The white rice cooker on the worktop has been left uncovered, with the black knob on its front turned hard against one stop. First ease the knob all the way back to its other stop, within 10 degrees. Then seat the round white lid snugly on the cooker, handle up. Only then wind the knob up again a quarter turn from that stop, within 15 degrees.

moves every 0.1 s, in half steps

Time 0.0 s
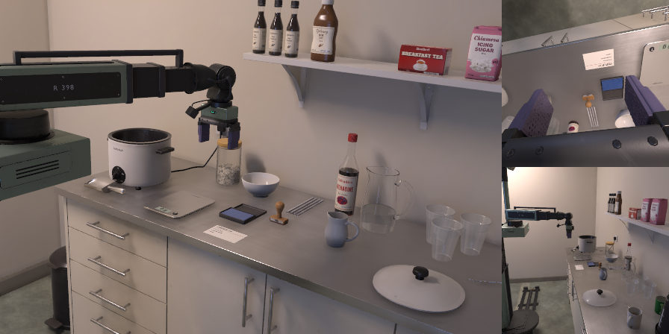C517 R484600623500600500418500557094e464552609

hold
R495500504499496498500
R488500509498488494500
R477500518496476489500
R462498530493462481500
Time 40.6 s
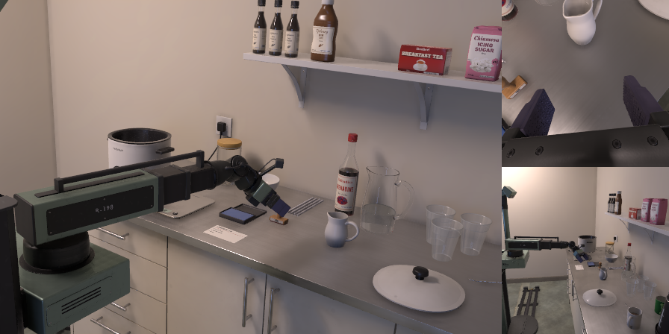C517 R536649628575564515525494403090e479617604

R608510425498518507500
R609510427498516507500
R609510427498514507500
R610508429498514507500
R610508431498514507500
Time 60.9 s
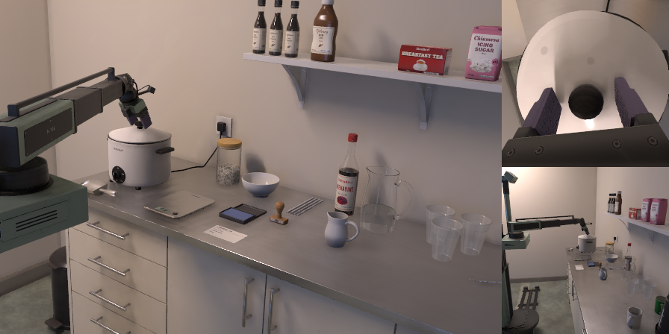C517 R399625773528588537580500440078e384582730

hold
R500500500
R501498502504498499500
R501488502512498491500
R503474501523498482500
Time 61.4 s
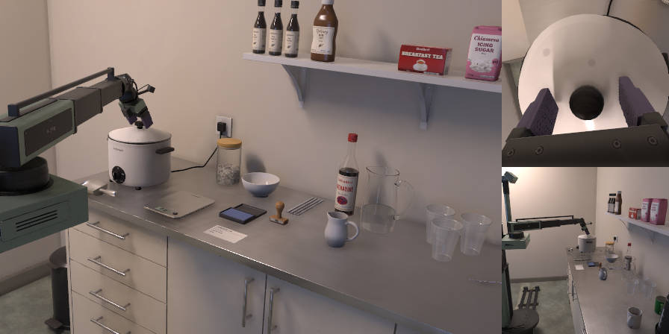C517 R399624774530586541580500441080e383582729

R501478502520498486500
R500490500
hold
hold
hold
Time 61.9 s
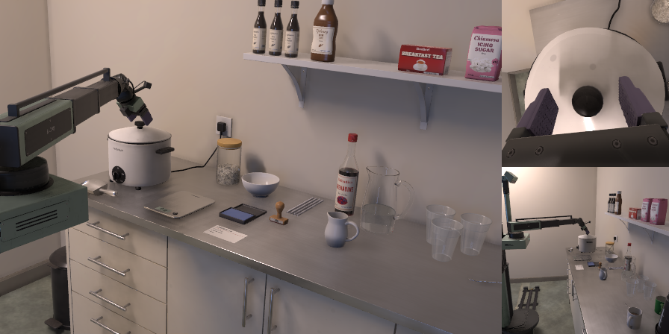C517 R399621774535580548581500441080e381582725

hold
hold
R498500501
hold
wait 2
R501496502505500496500
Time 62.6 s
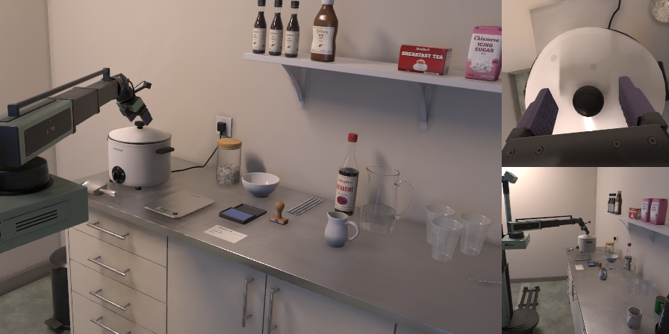C517 R399621774535580548581500441080e381582725

R501488502510500494500
R499478496515500490500
R496468491522500485500
R489462483525498482500
R481456473527498481500
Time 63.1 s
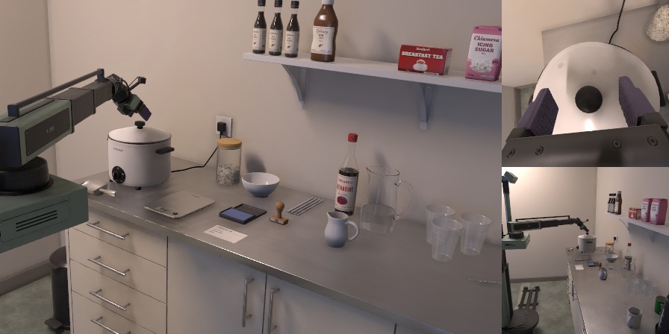C517 R399615773542569559581500441080e376582718

R473452459529498480500
R466452447529496480500
R458454437525496482500
R453458430522496485500
R451466425519498488500
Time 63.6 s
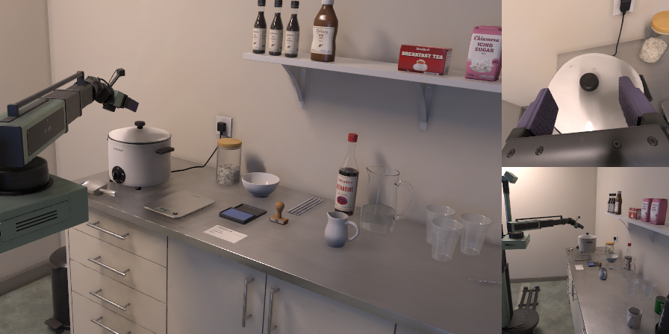C517 R390603759550544574583500444080e365582695

R452472420515498490500
R450480423510498492500
R454486428507498495500
R468492446
R480496465502500499500
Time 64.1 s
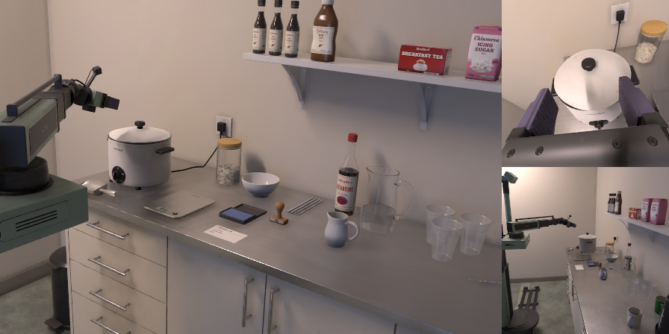C517 R376597738551532580584500446080e355582674

R490500485
hold
hold
hold
hold
R500504500
